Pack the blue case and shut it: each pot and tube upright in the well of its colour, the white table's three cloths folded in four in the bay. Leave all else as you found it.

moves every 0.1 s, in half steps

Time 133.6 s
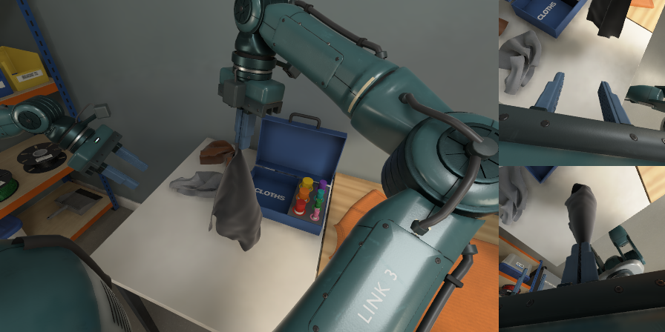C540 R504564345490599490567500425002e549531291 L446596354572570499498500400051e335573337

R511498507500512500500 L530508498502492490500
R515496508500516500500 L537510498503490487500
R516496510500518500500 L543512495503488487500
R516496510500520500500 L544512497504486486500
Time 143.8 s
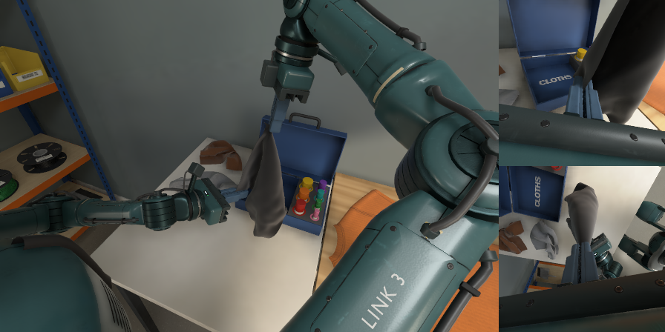C540 R519560355487599498511500401002e550529289 L506612360581526553555500417002e392619344

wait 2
R500500500500496500500 L498498501
R500502500500492500500 L497496503500502503500
R498502501500484500500 L491494505498506507500
R496504501502476499500 L485492507496508508500
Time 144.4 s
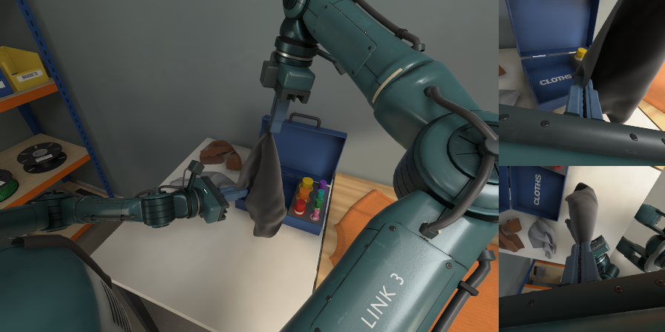C540 R519560355487599498517500402002e550529289 L506611360581528552554501416002e391617345

R496504501502468499500 L481488508495510509500
R497504500502464499500 L480486507495510512500
R498504501502464499500 L479486509495512512500
R497506503502464499500 L479486509495512512500
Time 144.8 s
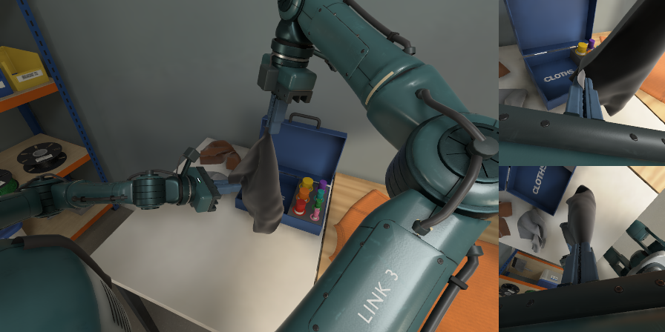C540 R519561355488599496541501409002e549531291 L501608362582536544547502412002e385609350

R497506503503464497500 L479484509496512511500
R497506500503464497500e495498504 L478486508497512513500
R497504500502462499500 L478486508496512514500
R497504503502462499500 L478486508495512512500e476452518
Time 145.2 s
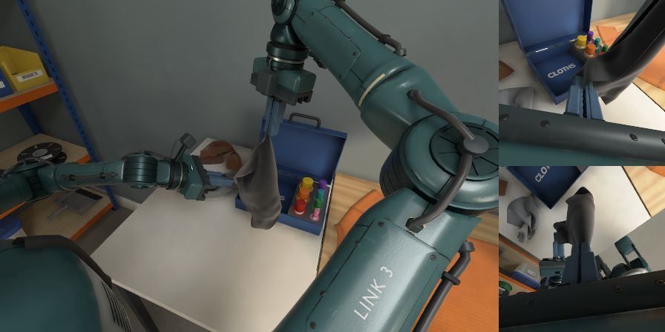C540 R518563355491599495565502424002e549531292 L496605364582545536539503408002e380600354

R497506503502464499500 L479486509495510512500
R497506503502464499500 L478486511495510512500
R496506501502464499500e496494501 L478486511495512512500
R496506501502464499500e495486497 L478486508496512511500
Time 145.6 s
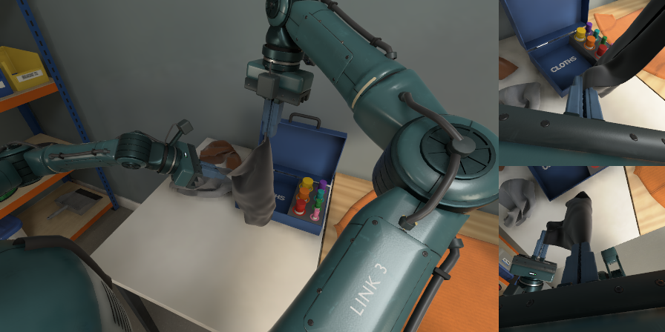C540 R517564356494600494583502444002e548532293 L492602366580553528531503405002e376591357

R498504501503464497500 L478488508497512513500
R498506501503462497500 L479488509496512514500
R498508501502464499500 L479488509495512512500
R497508503502464499500 L479486509495512512500
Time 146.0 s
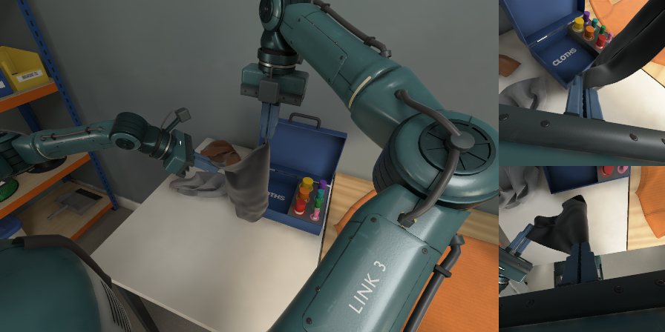C540 R517565356497600495595502469002e548532294 L487600368577561519522502403002e372585358

R497508503502464499500 L478486508495510512500
R497508503502464499500e497500503 L478486508496510514500
R497506503502464499500 L481486508497512513500
R497506503502462499500 L481486508496512511500
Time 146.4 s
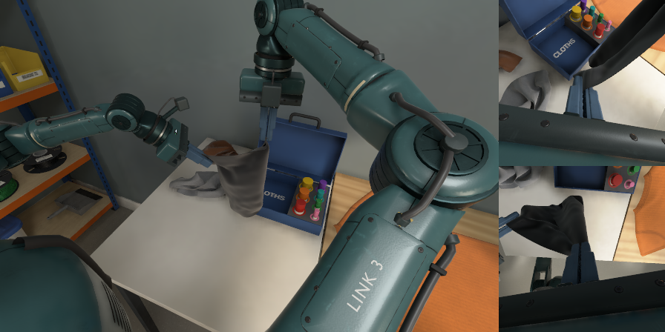C540 R516567356499600496600501496002e547533294 L482596370572569511514501401002e372580358

R498510504502462499500 L482488507497512513500
R498510504500464500500 L484490506499512514500e504472505
R497510503500464500500 L485490507502512514500e507474505
R497510503501464502500 L484490508502510514500
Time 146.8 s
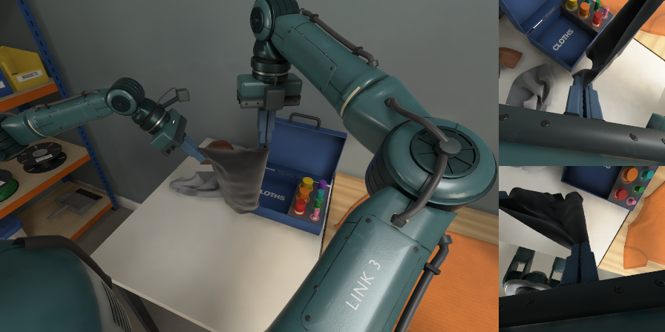C540 R515568357500600496598500520002e548535295 L479594371567574505507501400002e372575359

R497510503501464502500 L484488508502510514500
R498510501500464500500 L484488508502512514500
R498510501500462500500 L485490507502512514500
R497512503500462500500e501504502 L484490506502512514500
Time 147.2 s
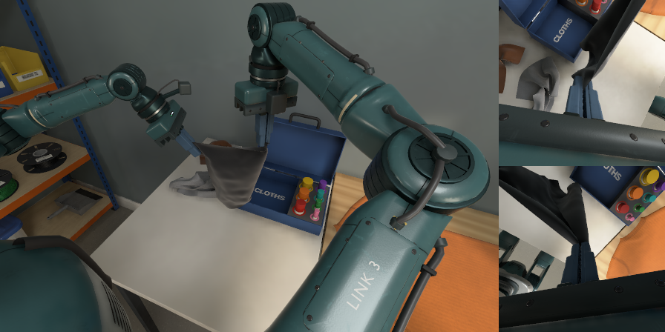C540 R515571358501600497587501549002e548537296 L475592373558582500497502400002e375572360

R497512503501464502500e503502500 L484490506502512514500
R497510503501464502500 L484488508504512515500
R500512503500464500500 L486490509504512515500
R500514503500464500500 L488490507502512514500
